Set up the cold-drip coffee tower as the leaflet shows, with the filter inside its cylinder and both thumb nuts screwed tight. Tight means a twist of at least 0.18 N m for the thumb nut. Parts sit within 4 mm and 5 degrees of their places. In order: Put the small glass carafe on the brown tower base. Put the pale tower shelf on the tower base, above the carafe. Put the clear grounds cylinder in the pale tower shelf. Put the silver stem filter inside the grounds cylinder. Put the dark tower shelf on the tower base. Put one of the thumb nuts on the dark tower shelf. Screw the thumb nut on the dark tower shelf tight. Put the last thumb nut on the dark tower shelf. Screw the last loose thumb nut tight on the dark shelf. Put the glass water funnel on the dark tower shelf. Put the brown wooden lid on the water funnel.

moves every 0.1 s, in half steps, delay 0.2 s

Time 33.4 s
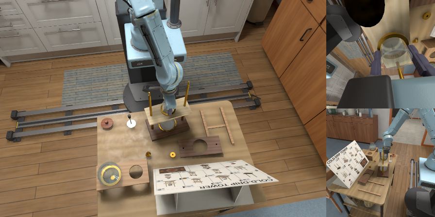C560 R502710378499600499515499401054e472595420

R500506500
hold
hold
R500502500500500500515
R500502500500500500512
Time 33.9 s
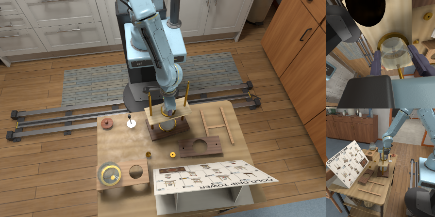C560 R502710378499600499515499401054e473595419

hold
hold
hold
hold
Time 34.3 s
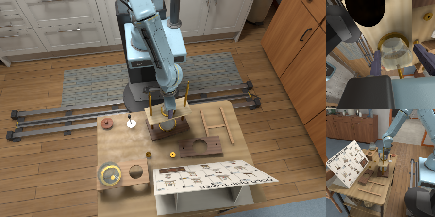C560 R502711378499600499515499401066e473596419

R498484504
R499468506
R500452509497502501500
R497446510496508500500
R489450522487522496500
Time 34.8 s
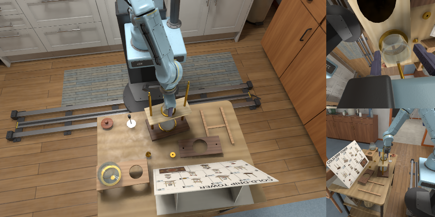C560 R502705379499600498515498401066e472592424

R479460534479536492468
R468472542477546489500
R458484540476554486500
R446498529479562483500
